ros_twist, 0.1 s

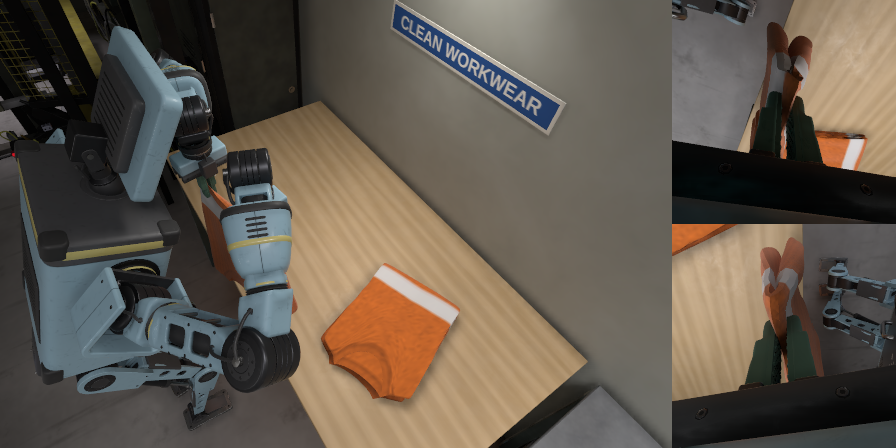R 336 -278 413, 0 0 -100, -99 -15 0, 7. L 296 -75 413, -1 0 -100, 99 15 -1, 7. Base. Camera 169 -774 1104, 36 51 -78, 83 -55 3

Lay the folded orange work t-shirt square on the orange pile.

right_twist: {linear: {x: 0.000, y: 0.000, z: 0.000}, angular: {x: 0.00, y: 0.00, z: 0.00}}
right_gripper: {position: 0.006}
left_twist: {linear: {x: 0.000, y: 0.000, z: 0.000}, angular: {x: 0.00, y: 0.00, z: 0.00}}
left_gripper: {position: 0.004}
cmd_vel: {linear: {x: 0.004, y: -0.103}, angular: {z: 0.05}}
